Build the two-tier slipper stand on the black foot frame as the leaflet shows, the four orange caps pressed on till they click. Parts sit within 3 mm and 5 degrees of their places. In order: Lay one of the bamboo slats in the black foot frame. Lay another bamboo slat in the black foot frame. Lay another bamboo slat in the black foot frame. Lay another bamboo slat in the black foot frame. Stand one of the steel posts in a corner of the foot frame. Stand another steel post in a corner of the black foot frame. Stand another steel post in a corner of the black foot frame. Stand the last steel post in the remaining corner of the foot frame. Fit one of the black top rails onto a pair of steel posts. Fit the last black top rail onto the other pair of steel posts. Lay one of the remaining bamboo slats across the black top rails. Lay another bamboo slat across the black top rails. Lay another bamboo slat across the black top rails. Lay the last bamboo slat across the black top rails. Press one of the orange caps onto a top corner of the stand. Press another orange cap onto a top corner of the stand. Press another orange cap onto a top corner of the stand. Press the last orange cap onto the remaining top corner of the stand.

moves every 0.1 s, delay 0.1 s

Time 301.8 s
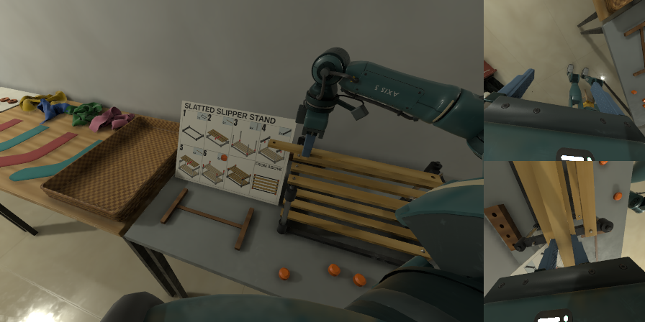C542 R550590361499600500465500406027e606546311 L389569279500600500590500543110e370527207

R547506529500499499500
R541506525
R534506520501499499500
R521508513
R510511506
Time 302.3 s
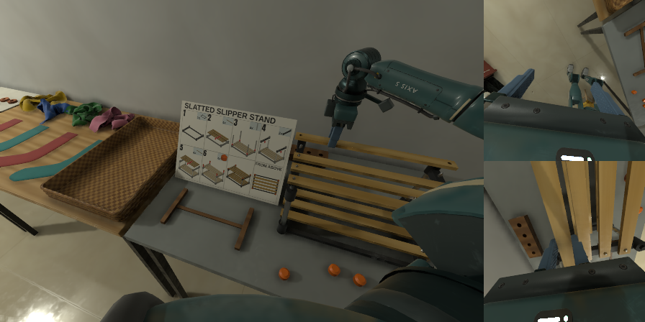C542 R569594373499600500467500406027e609546309 L389569279500600500590500543110e370527207

R503510502
R501508500
R500504500
hold
hold
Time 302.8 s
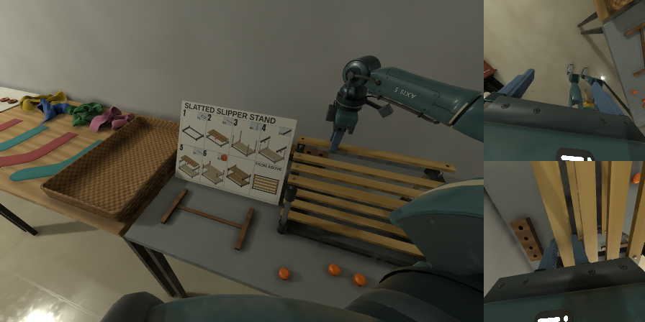C542 R570597373500600500467500406027e609546308 L389569279500600500590500543110e370527207

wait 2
R499505498
R498510497
R499512497
R500511499
R500511500
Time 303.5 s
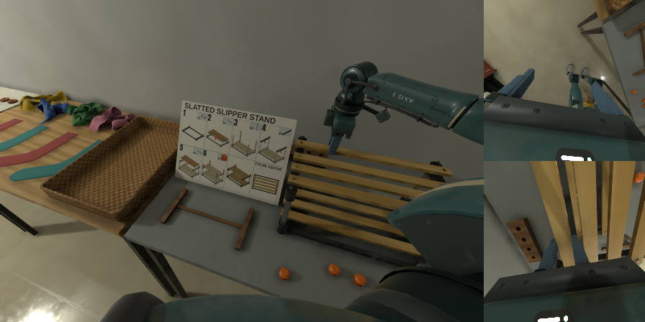C542 R570601372500600500467500406027e609547308 L389569279500600500590500543110e370527207

R500510500
hold
hold
R500500500
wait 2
R500500500500500501513
hold
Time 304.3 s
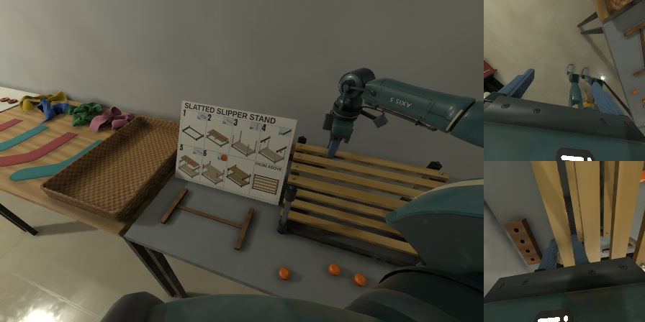C542 R570604372500600500467500406027e609547308 L389569279500600500590500543110e370527207

hold
hold
R500495500
R500486500
R500482496500500499506
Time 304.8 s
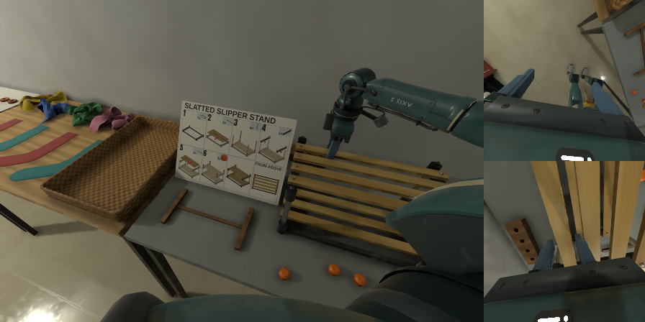C542 R570602372499600500467500406040e610547308 L389569279500600500590500543110e370527207

R499484488499500498500
R497486476497500495500
R495484463496501493500
R493480454495504491500
R491476451494507490500
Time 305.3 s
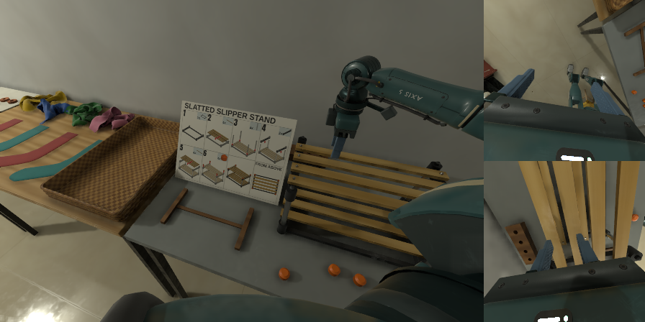C542 R568594361507600496465499406046e613544304 L389569279500600500590500543110e370527207

R491474451495510489500
R491474452496513489500
R495482453497514489500
R500495454497513491500
R506512456498510494500
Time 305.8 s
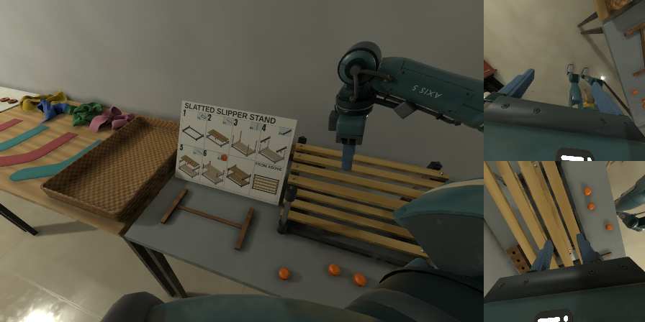C542 R564583336523596487448501415046e614542302 L389569279500600500590500543110e370527207

R511527458498506496500
R514537461
R515541464498500499500
R515542466498498499500e512493474 Le500499500
R515544468498497500500
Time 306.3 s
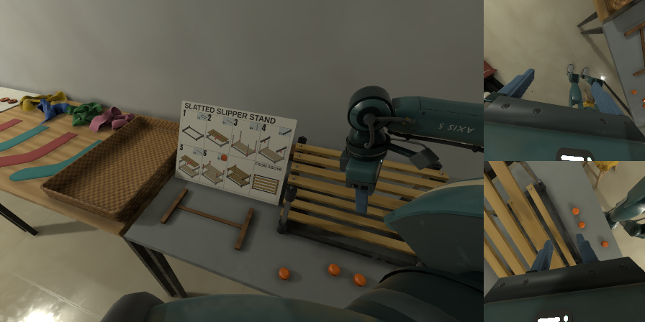C542 R571599316528594483442503419046e622538288 L389569279500600500590500543110e370527207

R514544470499497501500
R514545470498497501500
R513544472498496500500
R512542476499496500500
R509536482499497501500
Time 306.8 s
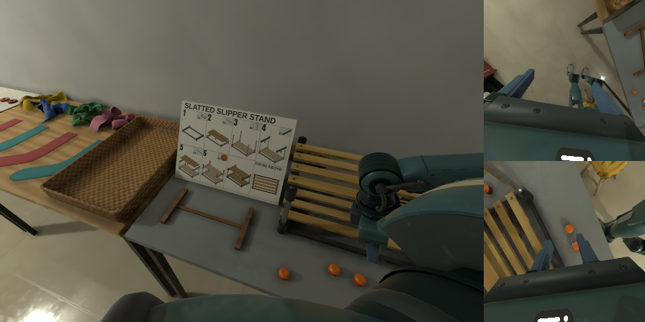C542 R579624300530594482448500415046e623536284 L389569279500600500590500543110e370526207

R505528490
R502519496
R500512499
R499506500
hold
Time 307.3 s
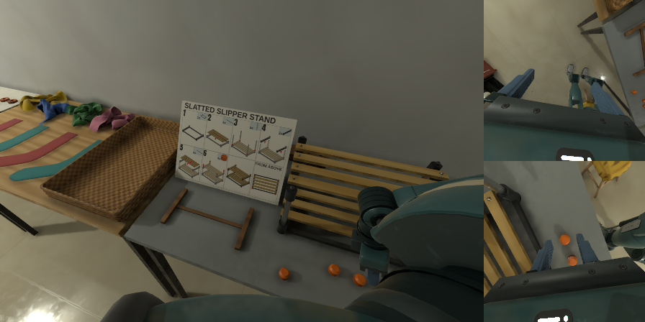C542 R580634297529594482449499414046e622538287 L389569279500600500590500543110e370526207

hold
R500500500
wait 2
R500508502
R500517503
R499525504
R500527504
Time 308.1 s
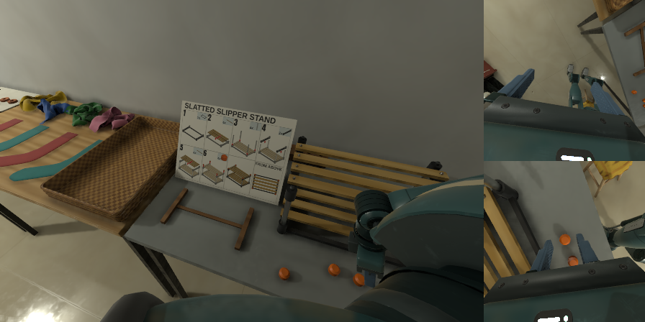C542 R580640298529594482449499414046e620542291 L389569279500600500590500543110e370526207

R500524503
R500520501
R499517500
R500515500
R500509500
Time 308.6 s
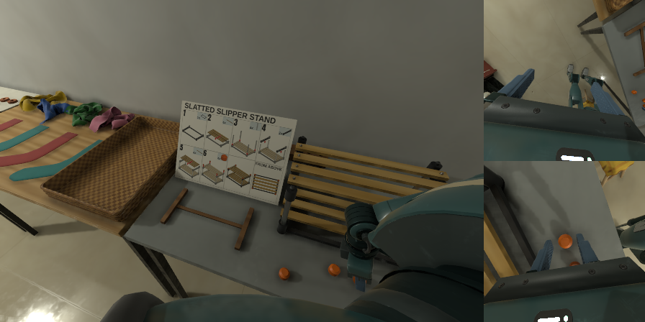C542 R580650299529594482449499414046e618548296 L389569279500600500590500543110e370526207

hold
hold
R500499500500500499470
hold
hold
hold
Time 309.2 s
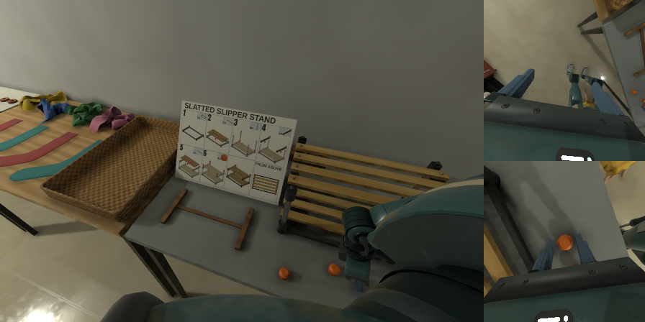C542 R580651299530594482449500414028e617548296 L389569279500600500590500543110e370526207

hold
hold
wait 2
R500491500
R501483500
R507482497500500501500
